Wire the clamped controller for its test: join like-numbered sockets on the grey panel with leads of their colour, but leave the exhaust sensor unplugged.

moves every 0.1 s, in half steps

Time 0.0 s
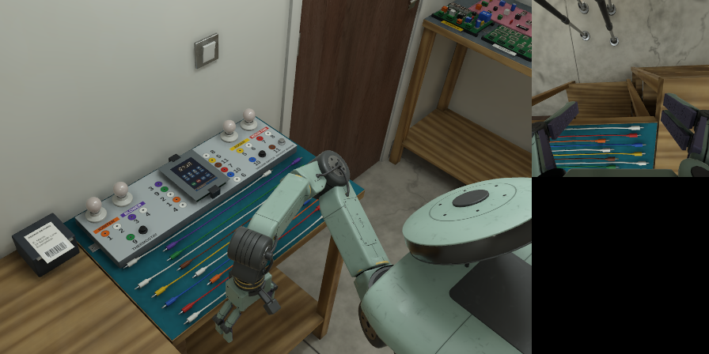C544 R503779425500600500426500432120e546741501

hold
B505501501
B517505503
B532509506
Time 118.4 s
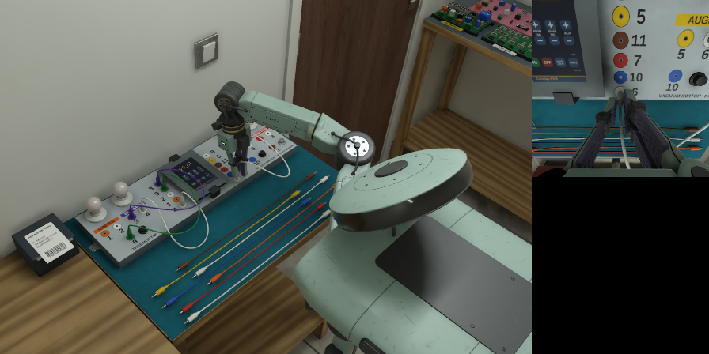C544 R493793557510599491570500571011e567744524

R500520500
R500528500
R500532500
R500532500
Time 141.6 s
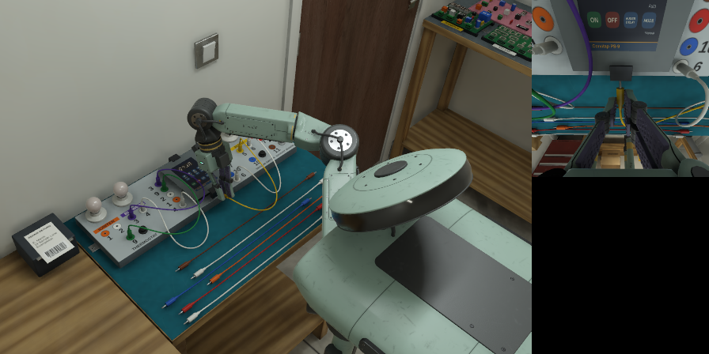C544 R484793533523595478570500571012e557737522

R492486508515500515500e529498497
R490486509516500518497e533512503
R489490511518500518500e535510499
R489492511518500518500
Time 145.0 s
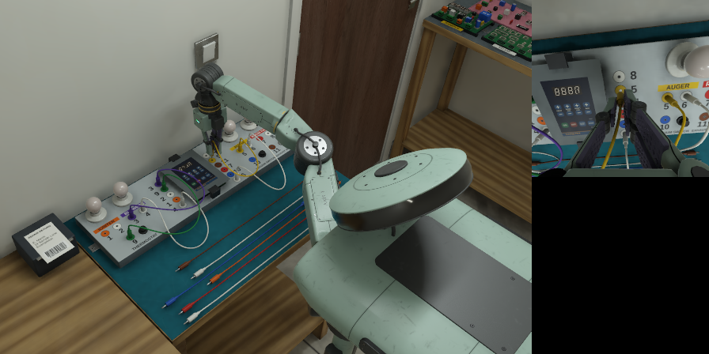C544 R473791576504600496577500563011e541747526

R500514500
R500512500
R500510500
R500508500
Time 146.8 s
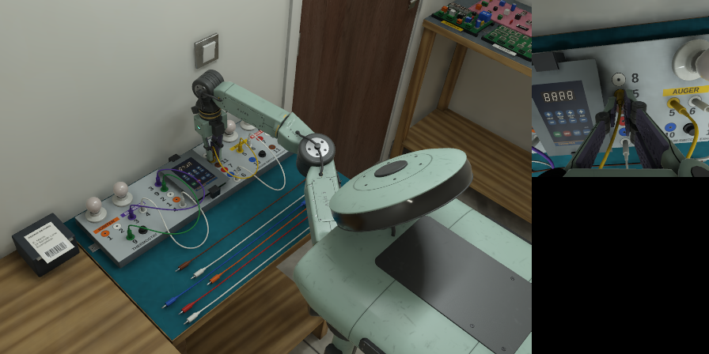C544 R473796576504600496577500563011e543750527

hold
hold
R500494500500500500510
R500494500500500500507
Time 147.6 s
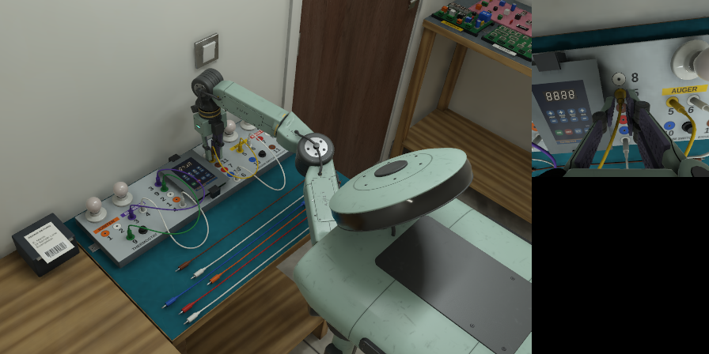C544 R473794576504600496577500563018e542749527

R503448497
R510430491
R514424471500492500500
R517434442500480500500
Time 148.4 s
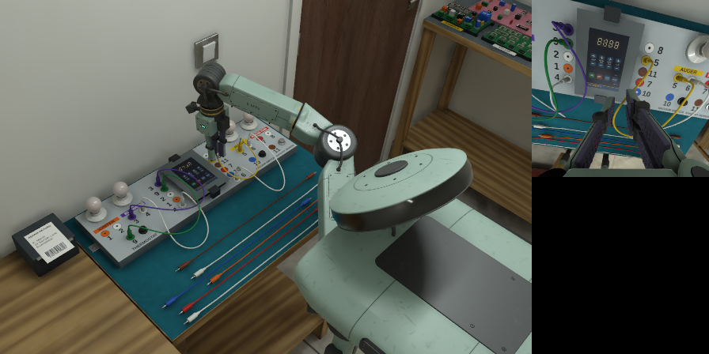C544 R476776553504600499551499586018e555738523

R497510388499444502500
R497510388499442502500
R497512386497442501500
R497512386497442501500
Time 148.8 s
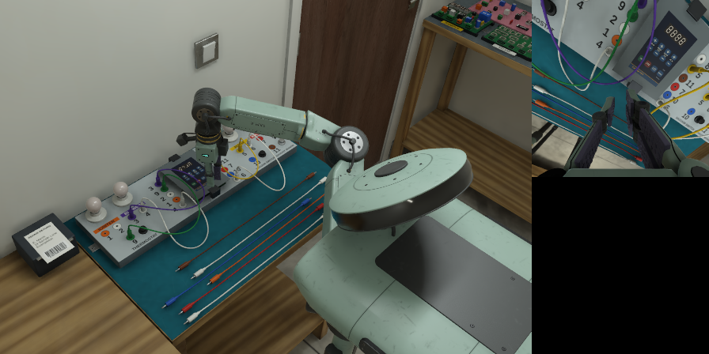C544 R476778529503600501511499599018e561739523

R496510386497442501500
R494510389497444501500
R494510389497442501500
R494510389497442501500
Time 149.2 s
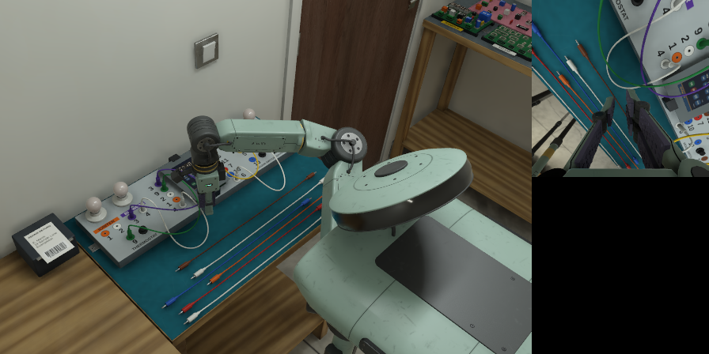C544 R475780505502600502469499595018e559740524

R495516387497444501500
R495526392496446500500
R496542410496454500500
R496558438497468501500
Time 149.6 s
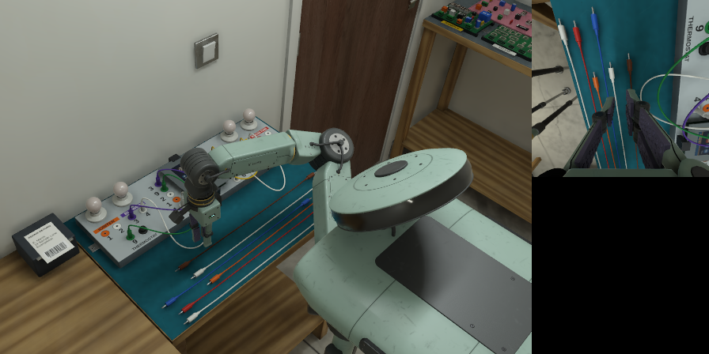C544 R474784485501600501438499578018e551743525

R497562464497480501500
R498550484
R500530496
hold
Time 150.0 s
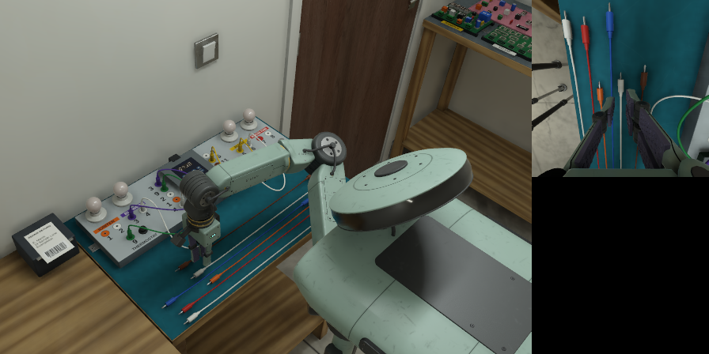C544 R473796478500600500429500570018e548748527

R500504500
hold
hold
hold
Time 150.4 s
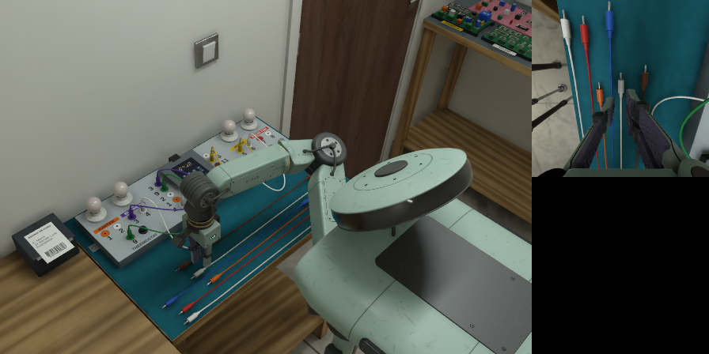C544 R473796478500600500429500570018e548749527

R498510499
R497522497
R497532497500498500500
R496536498
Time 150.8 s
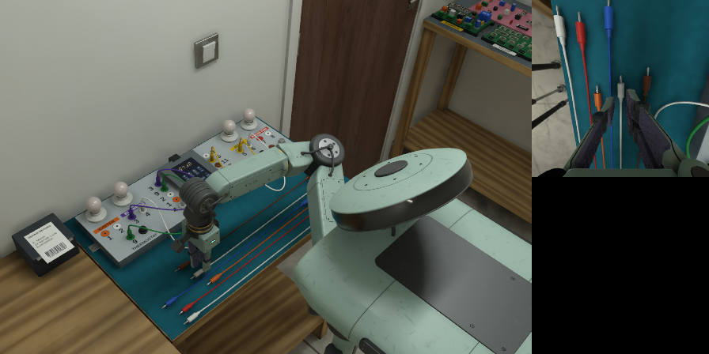C544 R473801478500600500428500570018e548750527

R498530499
R498520499e496518505
R498512499e498514504
R500510500500500500492
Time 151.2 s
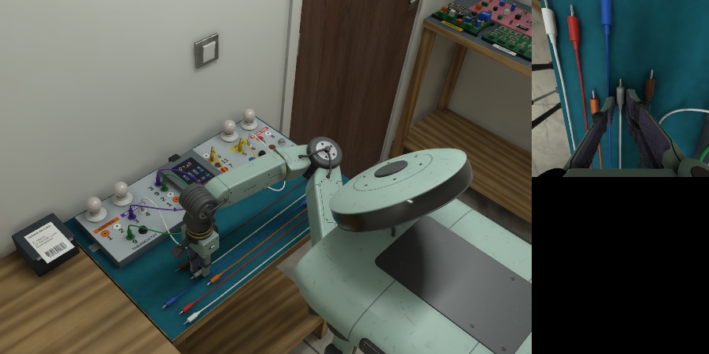C544 R472806478500600500428500570018e547754528

hold
hold
hold
R500498500
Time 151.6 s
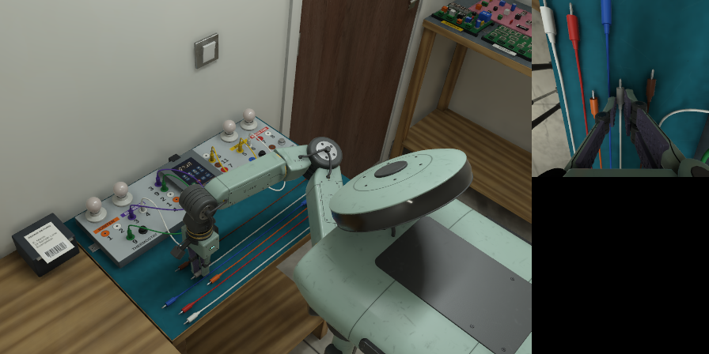C544 R473806478500600500428500570012e547754528

R498484499
R495466496500504500500
R483450484503516499500
R471444471504530495500
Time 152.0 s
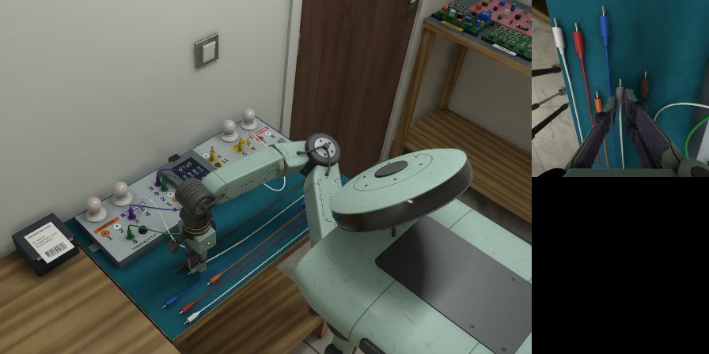C544 R470798475501600501434500575011e545749527

R455454457506544492500
R446472452506552490500
R443482448505556489500e402476464
R443486448505556489500e406490465
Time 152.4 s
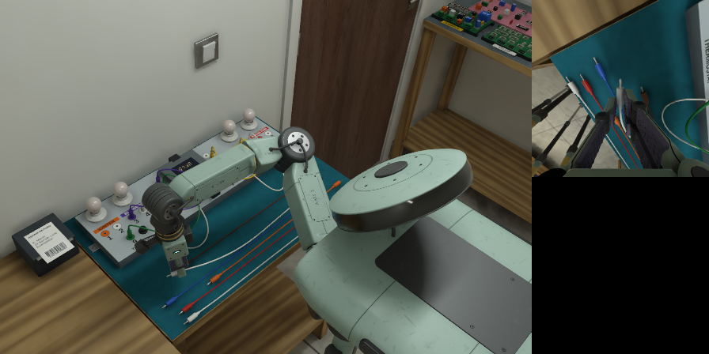C544 R459792465510599503468501595011e527738519

R444488457503556488500e418488462
R448488470503556488500e430506471
R454492485501558487500e444514479
R457498499498558488500e464506483
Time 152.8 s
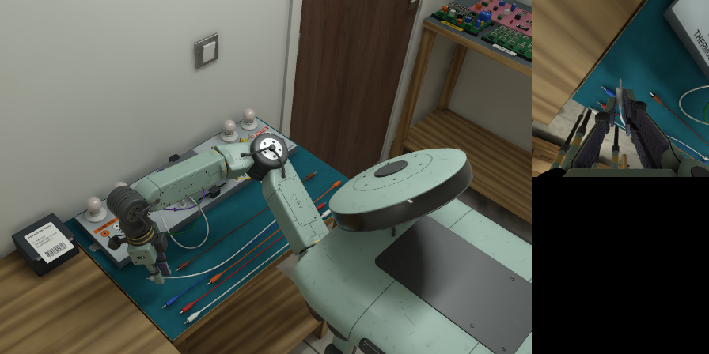C544 R448790460521598498511500599011e510738512

R462500514498556490500
R465502527498554490500
R465506533496554490500
R462510534496554490500
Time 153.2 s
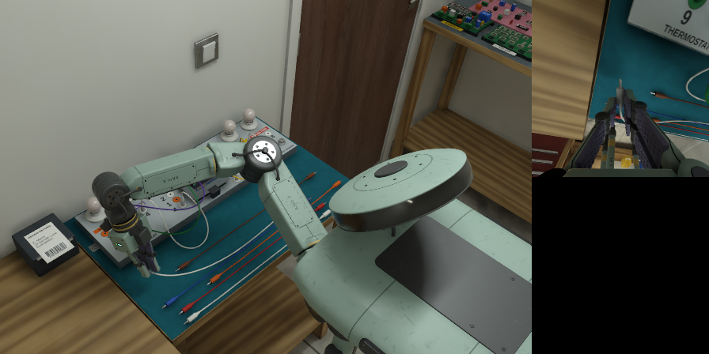C544 R440790465525596485550500587011e507739510

R465516533495546491500
R465524533496538494500
R468530530497524497500
R471532527498512499500
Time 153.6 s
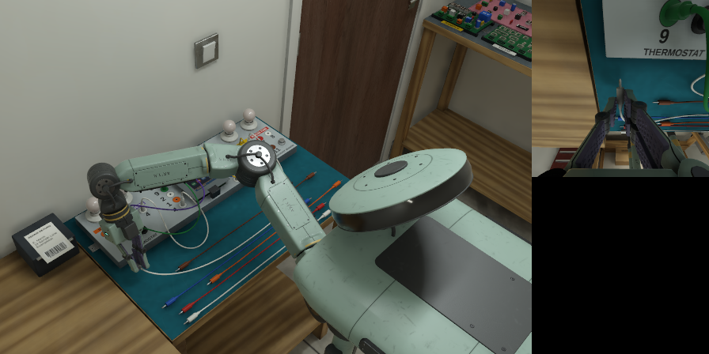C544 R433795471525594477569500573011e504743511

R482526518500504500500
R488518512
R495510507
hold
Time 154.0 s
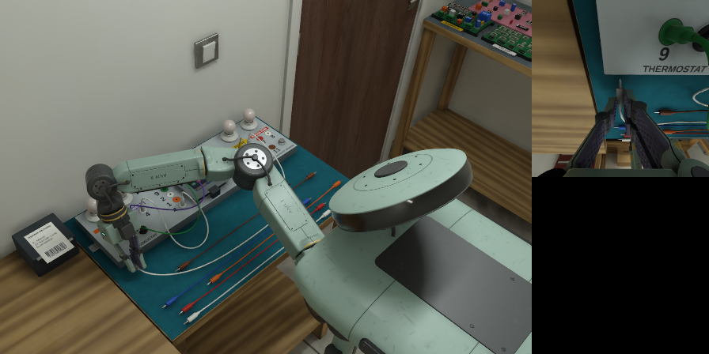C544 R430799474525594476570500571011e503746511

hold
hold
hold
R493498506501500503500
R487498510503500503500
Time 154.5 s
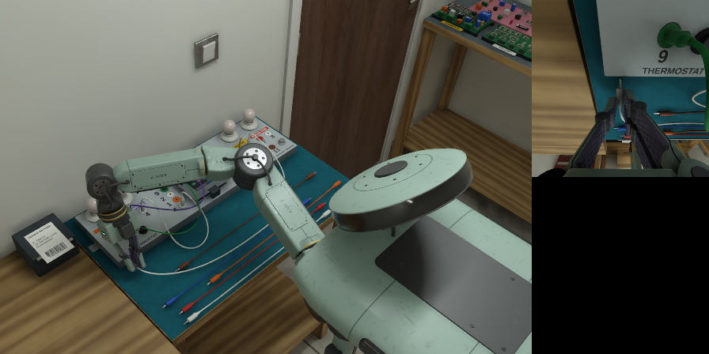C544 R429799475524594477570500571011e503746511

R489494511508500508500
R493488506514500514500
R493484506516500518500
R492486510518500518500e519486506
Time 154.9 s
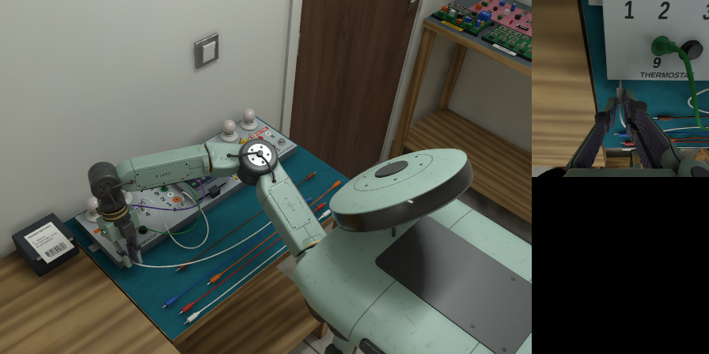C544 R428796477514598486570500571012e505742511

R491490511518500518497e517500511
R489492511516500518500e516498509
R489494511515500517500e513494505
R490496509514500514500e510500506
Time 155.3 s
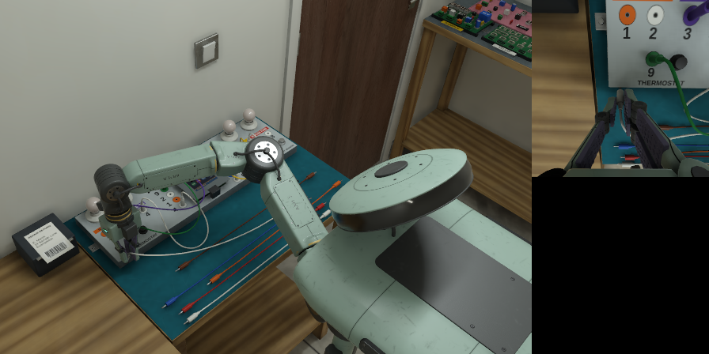C544 R426795479502600498570500571012e508741512

R492498508511500511500e506506507
R496498505508502508494e504508506
R499484502505502504494
R502466501502500501494
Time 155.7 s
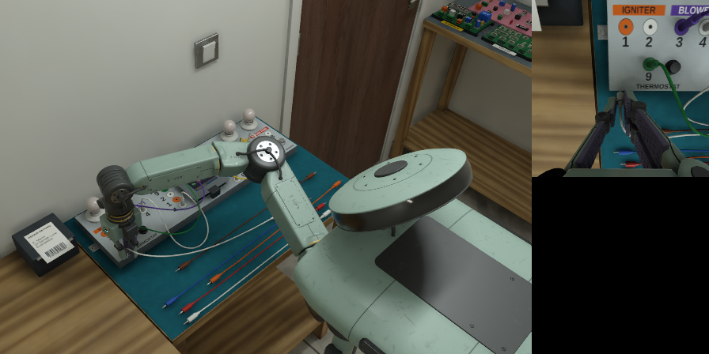C544 R425794480497600503570500571011e509742513

R500436500
R497416503
R488414523497500497500
R480432548494500493500
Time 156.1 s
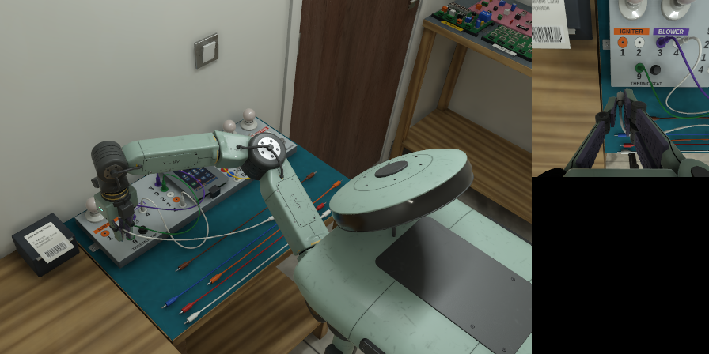C544 R424778482498600502570500571011e509735510

R466460577489500489500
R459490593488500488500
R460518592489500489500
R464538581491500490500
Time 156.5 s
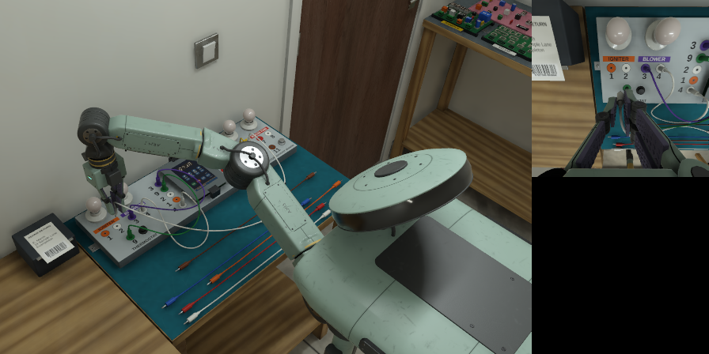C544 R415774501507599492570501571011e499739505

R476554553495500491500
R487566531
R495556513
R500536504
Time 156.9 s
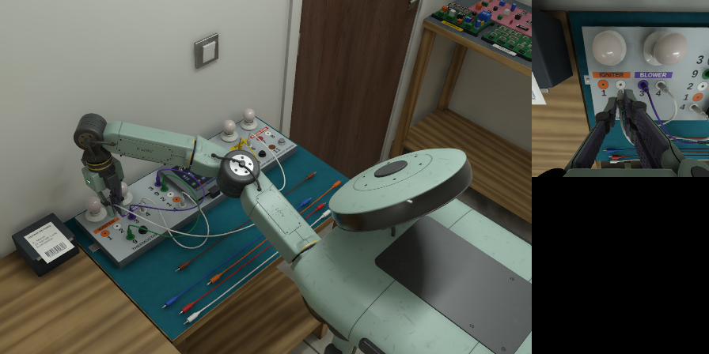C544 R413786507510599491570500571011e494746504

R500516500
R500508500
hold
hold
hold
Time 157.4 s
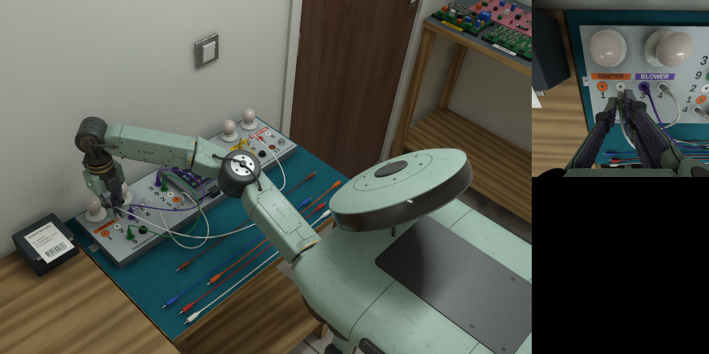C544 R413787507510599491570500571011e495747505

R497508501498500499500
R497516503497500497500
R498520504
R499518502
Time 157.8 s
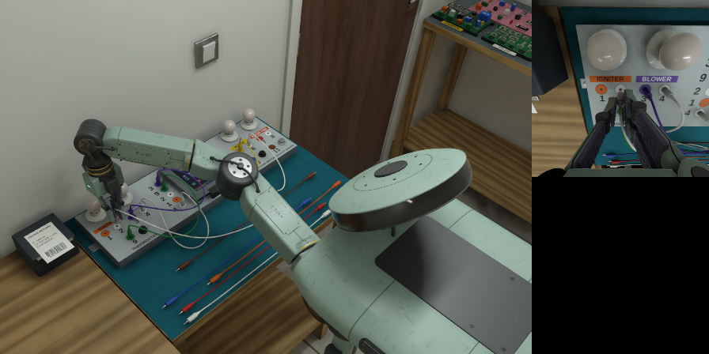C544 R413791508511599489570500571011e493749505

R500512500
R500510500
R500510500
R500510500
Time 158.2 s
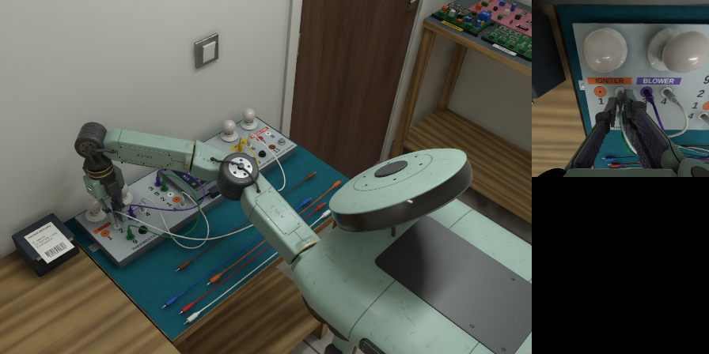C544 R413793508511599489570500571011e494750506

R500514500
R500520500
R500530500
R500534500498500499500
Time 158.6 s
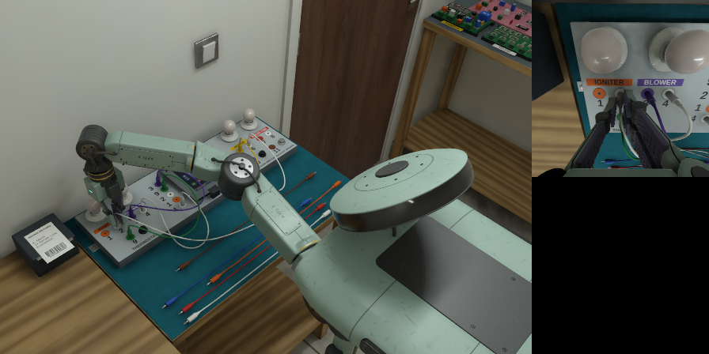C544 R413795508511599490570500571011e494750506

R500534500
R499524502
R499512502
R497500501
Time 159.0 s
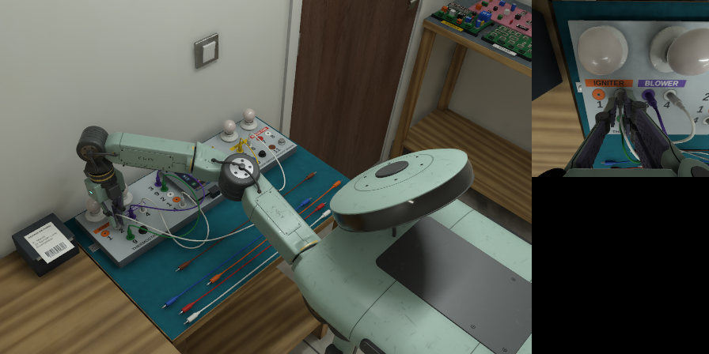C544 R413796508511599489570500571011e494751507

R498496499
R500494500
hold
hold
R500494500500500500510
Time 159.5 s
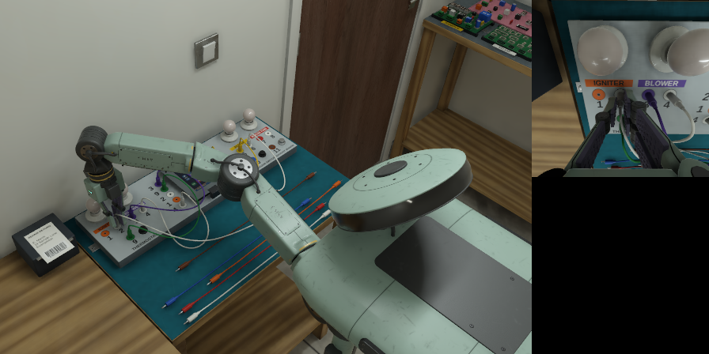C544 R413796508512599489570500571011e494751506

R500494500500500500507
hold
hold
R499492502
